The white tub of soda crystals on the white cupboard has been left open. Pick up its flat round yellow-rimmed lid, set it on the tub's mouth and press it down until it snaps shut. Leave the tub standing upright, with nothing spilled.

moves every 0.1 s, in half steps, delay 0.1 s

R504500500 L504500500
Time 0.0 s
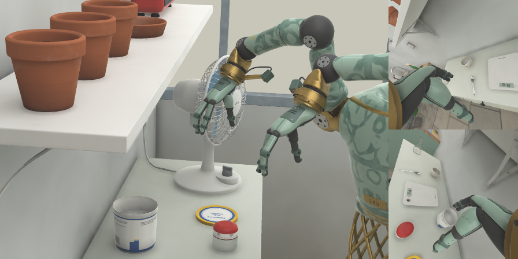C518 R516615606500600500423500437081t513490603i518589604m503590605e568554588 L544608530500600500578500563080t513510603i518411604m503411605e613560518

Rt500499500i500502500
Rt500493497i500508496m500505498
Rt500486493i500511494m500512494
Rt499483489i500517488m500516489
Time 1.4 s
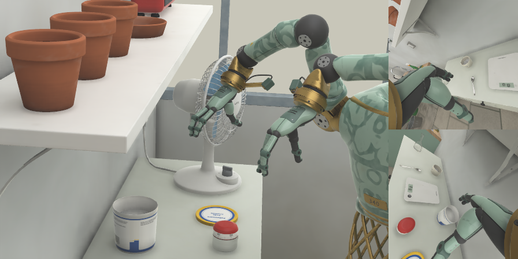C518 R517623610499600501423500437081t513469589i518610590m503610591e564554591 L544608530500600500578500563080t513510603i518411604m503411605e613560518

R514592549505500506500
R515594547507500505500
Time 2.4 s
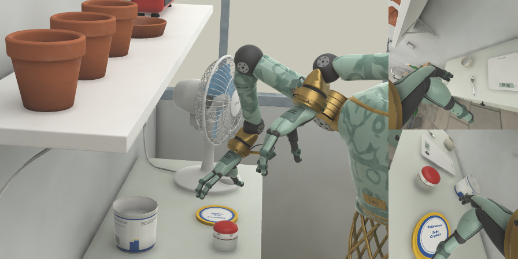C518 R522672634492599509422499437081t513469589i518610590m503610591e536580627 L544608530500600500578500563080t513510603i518411604m503411605e613560518

R504512504
hold
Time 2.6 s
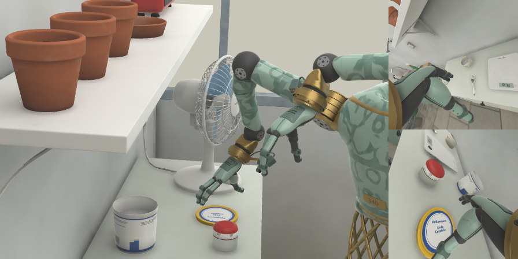C518 R522677635492599509422499437081t513469589i518610590m503610591e535584630 L544608530500600500578500563080t513510603i518411604m503411605e613560518

hold
hold
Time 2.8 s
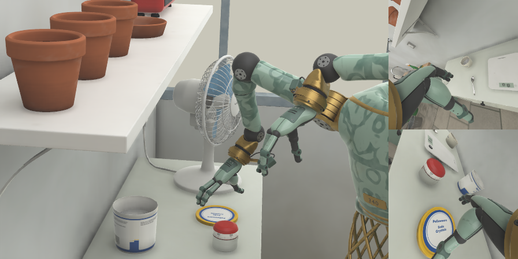C518 R522677635492599509422499437081t513469589i518610590m503610591e535584631 L544608530500600500578500563080t513510603i518411604m503411605e613560518

hold
R504500500
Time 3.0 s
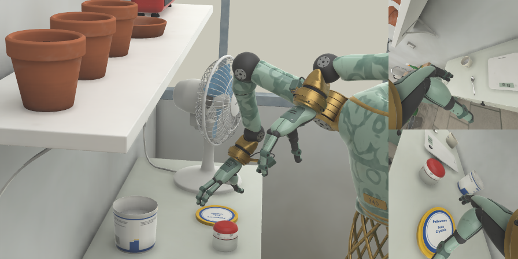C518 R522677635492599509422499437081t513469589i518610590m503610591e535584631 L544608530500600500578500563080t513510603i518411604m503411605e613560518

R506498499
hold
hold
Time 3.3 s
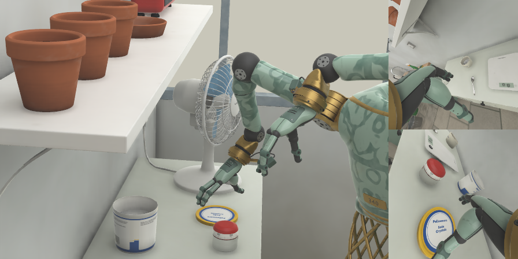C518 R523677635492599509422499437081t513469589i518610590m503610591e535584631 L544608530500600500578500563080t513510603i518411604m503411605e613560518

R504504498t500501501i500499501m500499501
R506522499t500502501
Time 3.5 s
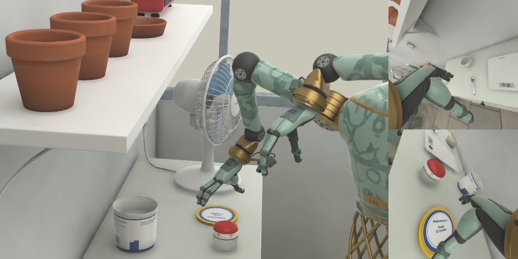C518 R523677635492599509422499437081t513469589i518610590m503610591e535584631 L544608530500600500578500563080t513510603i518411604m503411605e613560518

R506542501t499504503i500497502m500498501
R504548502t499501500i500499500m500499500
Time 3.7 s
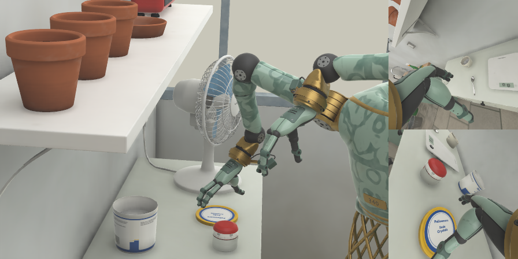C518 R523679635492599509422499437081t513469590i518609590m503610592e535585632 L544608530500600500578500563080t513510603i518411604m503411605e613560518

R504544500t500503503i500498502m500498501
R504532500t500499500i500501500m500500501
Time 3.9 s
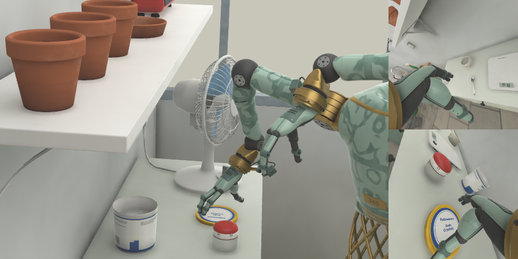C518 R523684635492599509422499437081t513471591i518608591m503609592e535590635 L544608530500600500578500563080t513510603i518411604m503411605e613560518

R504520500t500502502i500498502m500499501
R504508498t500498499i500501500m500501500
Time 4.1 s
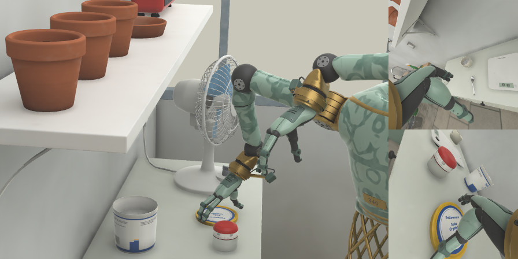C518 R523688635492599509422499437081t513472592i518608592m503608592e536593638 L544608530500600500578500563080t513510603i518411604m503411605e613560518

hold
Ri500501499
